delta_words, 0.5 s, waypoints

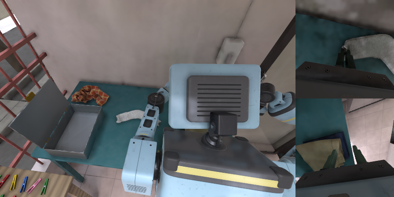R 537 666 463, 0 100 1, 99 0 -13, 49. L 297 833 791, 9 97 23, 99 -5 -16, 7. Base. Camera 1569, 1 74 68, 100 -2 0

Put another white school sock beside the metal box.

R down 1 L right 4 down 2 near 2 tipaway 0 open 1 B499501500
